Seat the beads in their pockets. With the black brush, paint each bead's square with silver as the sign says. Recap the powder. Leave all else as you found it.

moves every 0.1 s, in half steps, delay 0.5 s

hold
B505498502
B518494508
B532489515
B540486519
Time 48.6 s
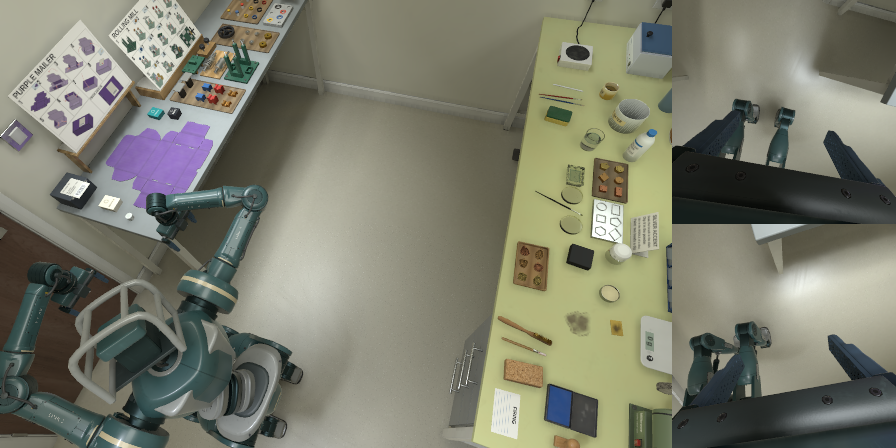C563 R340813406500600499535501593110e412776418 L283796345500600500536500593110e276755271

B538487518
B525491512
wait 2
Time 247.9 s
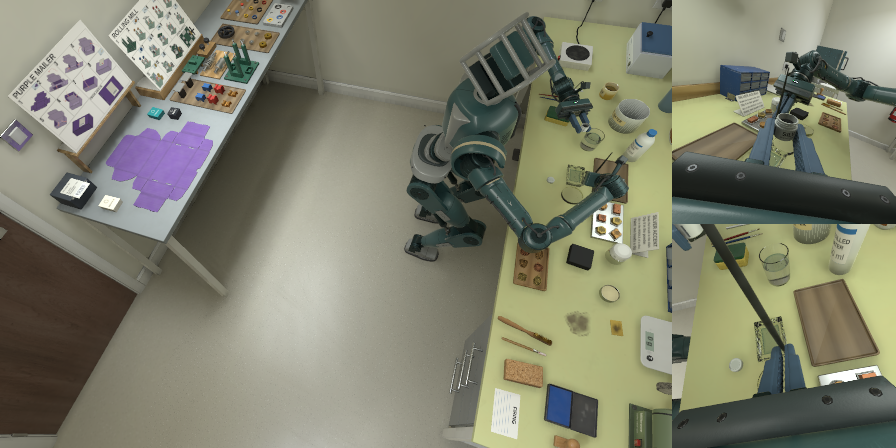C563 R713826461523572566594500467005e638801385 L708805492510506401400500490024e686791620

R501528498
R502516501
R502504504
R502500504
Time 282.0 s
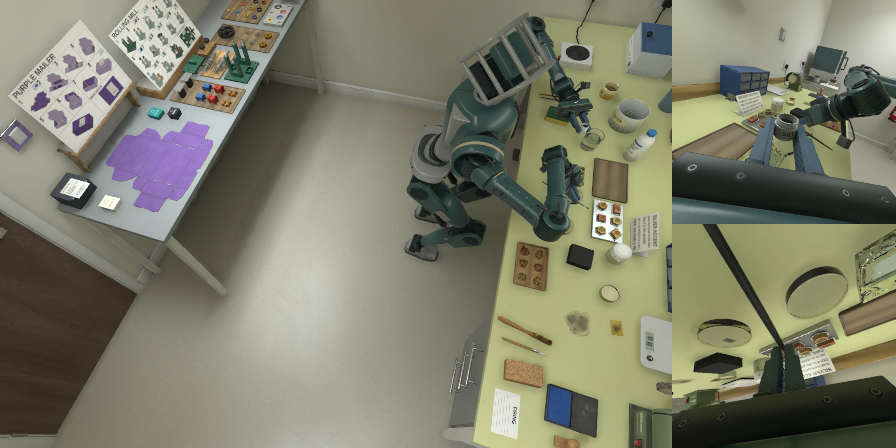C563 R697838436554571456564498577005e647787389 L708805493510506401400500490024e686791620

R500514500
hold
R500502500
hold
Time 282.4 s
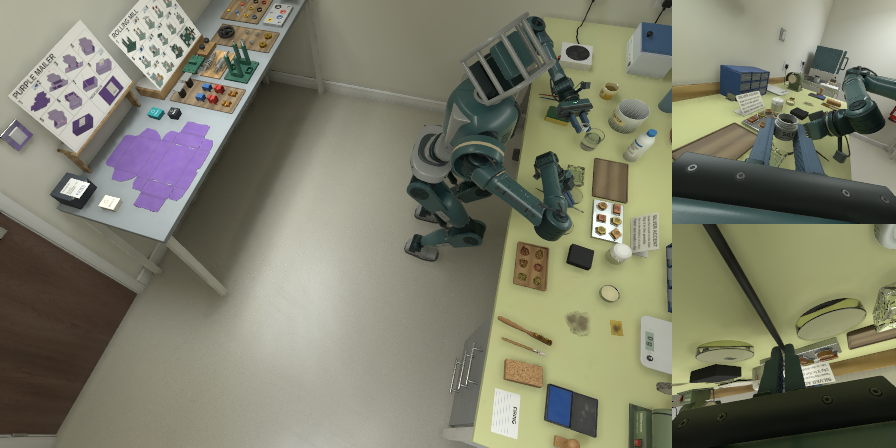C563 R697846436555570455563500578005e648791390 L708806492510506401400500490024e686791620

hold
R500500500500500500510
R500500500500500500508
hold
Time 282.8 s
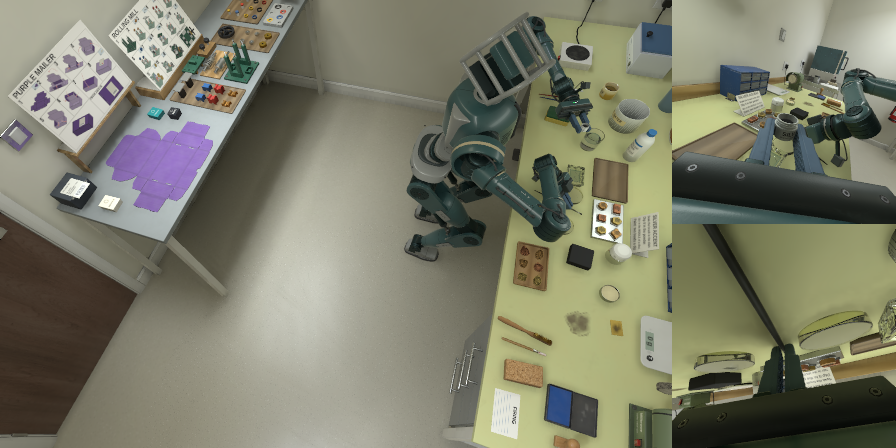C563 R697848436555570455563500578005e648792390 L708805493510506401400500490024e686791620

hold
R500492500
R500480500
R498466506500498503524
R495456516504494511500e498466499
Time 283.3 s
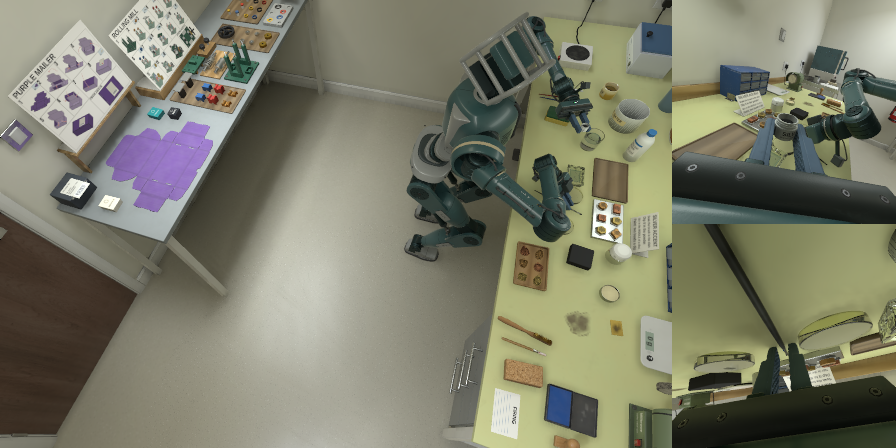C563 R697848436555570455563500578013e648792390 L708805492510506401400500490024e686791620

R492460529508488519500
R490478541511482524500
R490492545513480528500
R488496547514478531500
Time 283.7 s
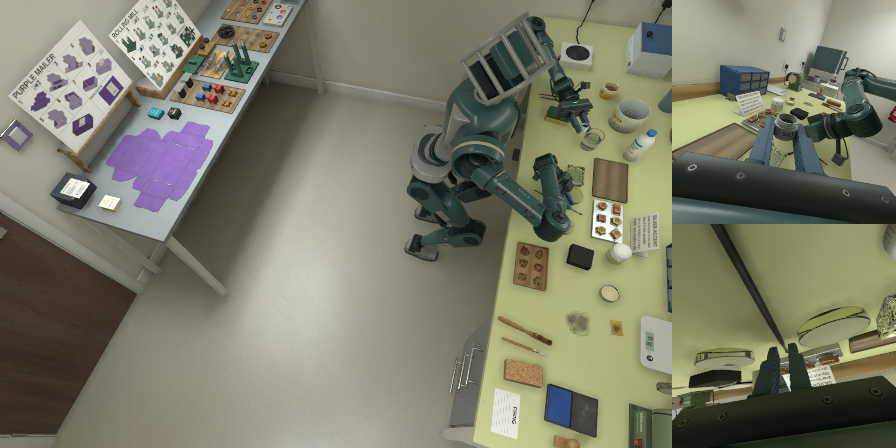C563 R697845436555571455563500578013e648790390 L708805492510506401400500490024e686791620

R488496547514478531500
R487496546515480530500
R488496547515480530500
R488496547514480531500
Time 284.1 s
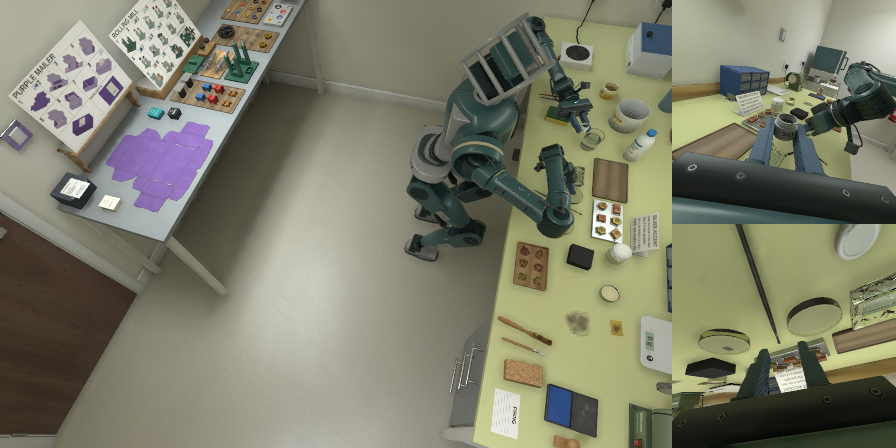C563 R695838444548581466554504584037e649785391 L708805492510506401400500490024e686791620

R488496547512480530500
R488494547512478530500
R488500544513480528500
R488510541513482526500
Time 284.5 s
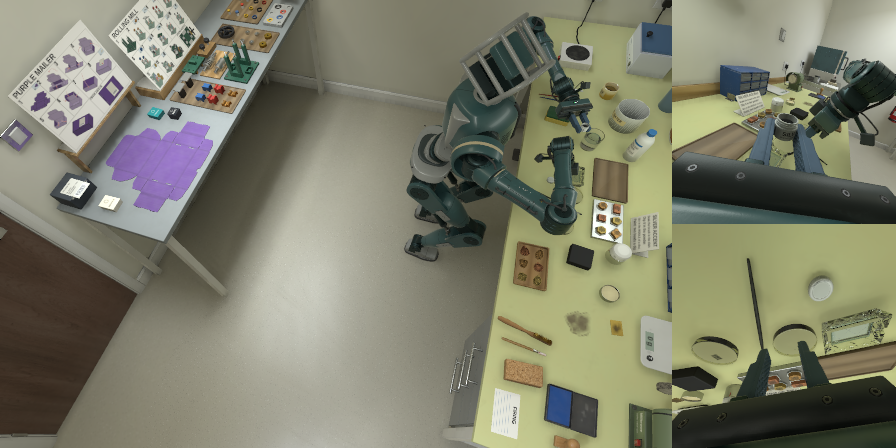C563 R692837454532593482539505592037e652784393 L708805492510506401400500490024e686791620

R492520529508486519500
R497528513
R500524503502500501500
R500512500502500501500
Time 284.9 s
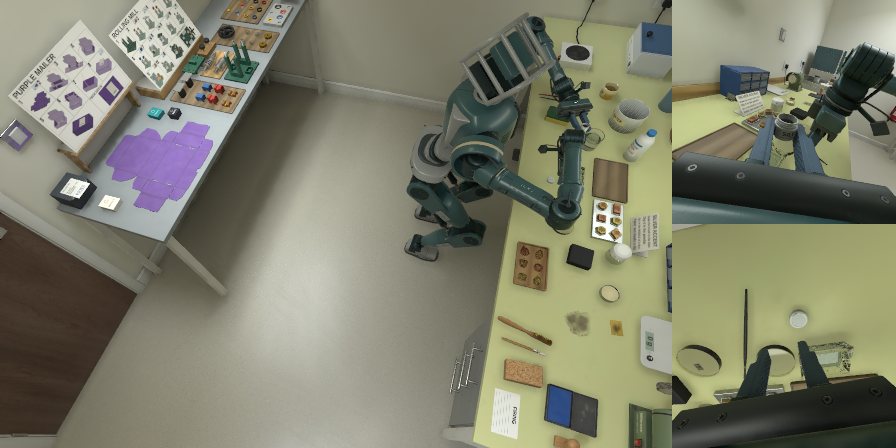C563 R690836464511599494522503597037e657785398 L708805493510506401400500490024e686791620

hold
R500500500
hold
R500506500
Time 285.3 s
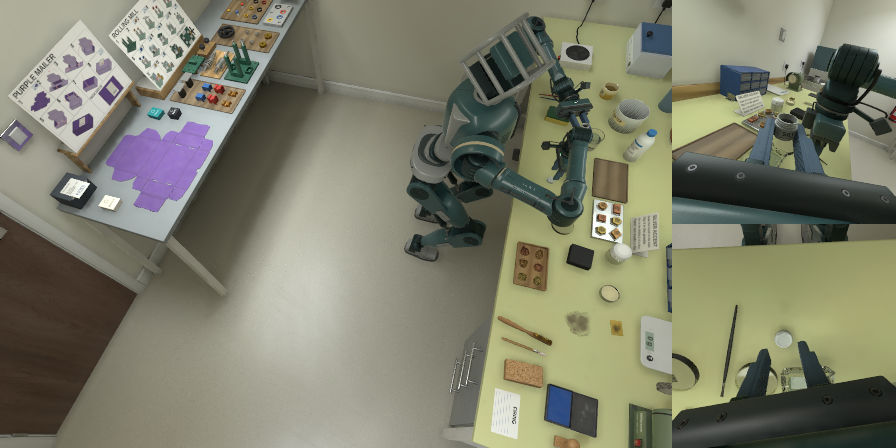C563 R688841469500600500514500599037e659789400 L708806493510506401400500490024e686791620

R500516500
R500524500
R500526500
R500526500e500506500
R500522500
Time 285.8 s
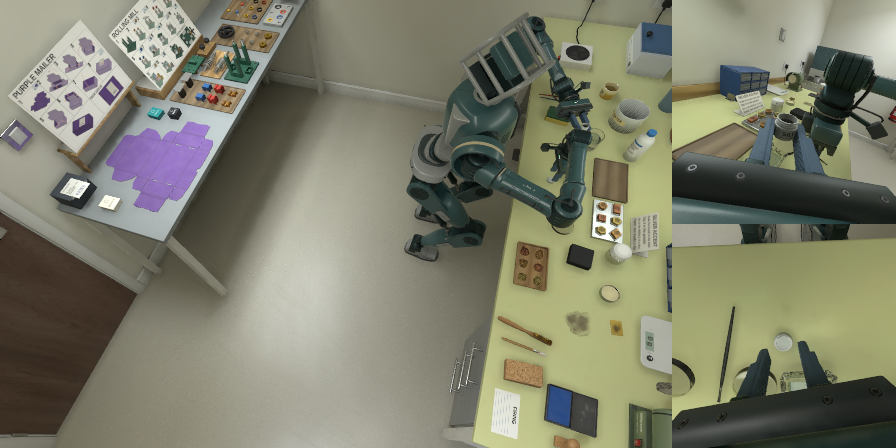C563 R688842469500600500514500599037e659789400 L708805493510506401400500490024e686791620

R500514500
hold
hold
R500500500500500500463
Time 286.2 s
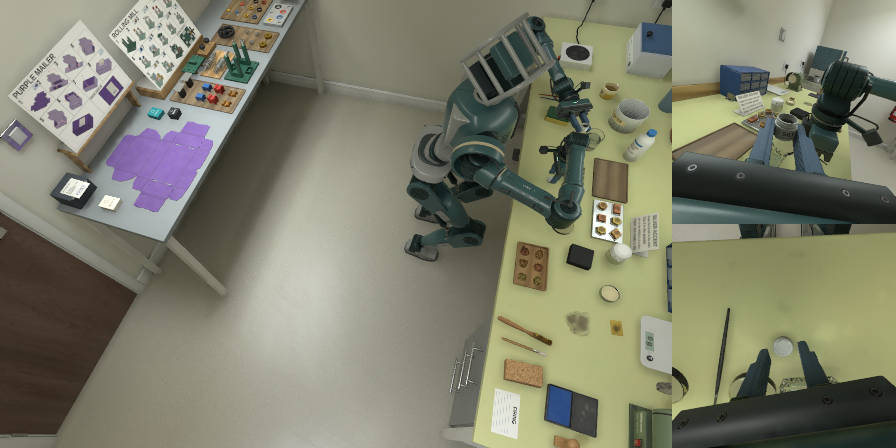C563 R688847470499600500514500599037e659792400 L708805492510506401400500490024e686791620

hold
hold
hold
hold
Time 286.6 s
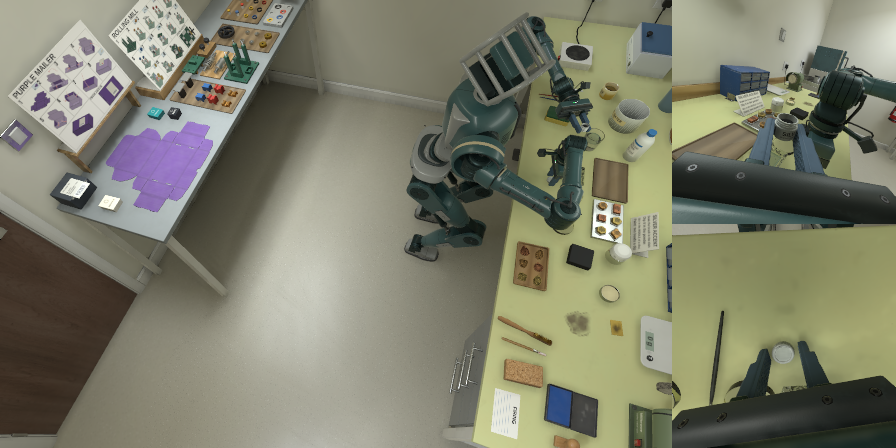C563 R688850469500600500514500599037e659792400 L708805492510506401400500490024e686791620

hold
R500486500500496500500
R500470500500492500500
R500444500500484500500
